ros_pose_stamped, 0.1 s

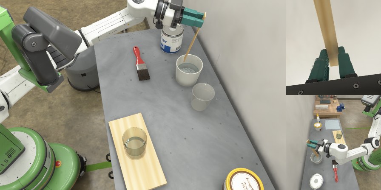R 615 704 342, 93 34 -16, -33 94 5, 23. Camera 812 27 872, -30 47 -83, 84 54 0
pose: {position: {x: 0.6150, y: 0.7037, z: 0.3418}, orientation: {x: -0.113, y: 0.752, z: 0.129, w: 0.636}}
gripper: {position: 0.0228}

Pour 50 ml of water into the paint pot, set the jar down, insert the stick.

pose: {position: {x: 0.6265, y: 0.7198, z: 0.3529}, orientation: {x: -0.140, y: 0.720, z: 0.136, w: 0.666}}
gripper: {position: 0.0003}
